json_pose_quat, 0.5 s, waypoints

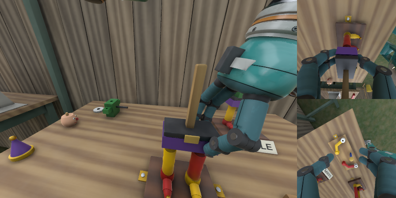R 361 -398 1003, 1 1 -100, -99 13 -1, 59, tips 0 -39 145, 12 38 146, -12 38 146. L 362 6 934, -7 29 -95, -97 -25 -1, 41, tips 0 29 145, 12 -29 147, -12 -28 147. Base. Head 25 22. Camera 192 39 1058, 84 39 -38, 42 -91 0
{"right": {"position": [0.361, -0.398, 1.003], "rotation": [0.004, -0.660, 0.751, 0.000], "gripper": 0.059, "thumb": [0.000, -0.039, 0.145], "index": [0.012, 0.038, 0.146], "middle": [-0.012, 0.038, 0.146]}, "left": {"position": [0.362, 0.006, 0.934], "rotation": [0.096, -0.782, 0.604, 0.118], "gripper": 0.041, "thumb": [0.000, 0.029, 0.145], "index": [0.012, -0.029, 0.147], "middle": [-0.012, -0.028, 0.147]}, "base": [0.000, 0.000, 0.000], "head": [0.436, 0.387]}

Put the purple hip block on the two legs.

{"right": {"gripper": 0.060}, "left": {"position": [0.362, 0.006, 0.914], "gripper": 0.026, "thumb": [0.000, 0.012, 0.140], "index": [0.012, -0.015, 0.144], "middle": [-0.012, -0.016, 0.144]}, "head": [0.434, 0.387]}
